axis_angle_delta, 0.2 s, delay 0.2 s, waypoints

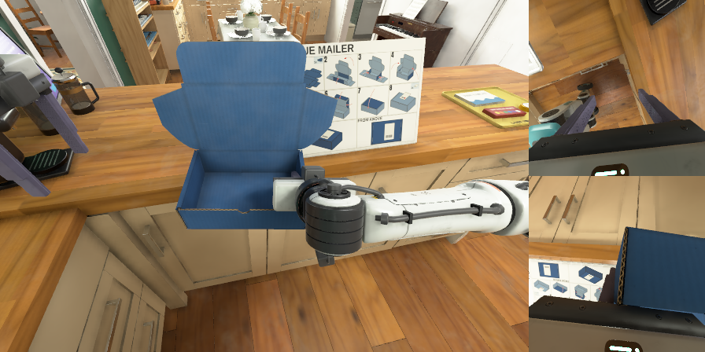R 506 -79 68, 83 0 -56, 0 100 0, 9. L 441 367 162, 0 0 -100, 100 0 0, 100. Base. Head 0 45. Camera 151 0 427, 71 0 -71, 0 -100 0

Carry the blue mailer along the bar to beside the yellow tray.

right position: 0.1 0.0 0.0; rotation: -0.57 -0.79 -0.23 0.2; gripper: 0.0
left position: 0.1 -0.1 0.0; rotation: -0.22 -0.57 0.79 0.2
base: 1.2 -0.1 -11.8
head: -0.5 -0.2
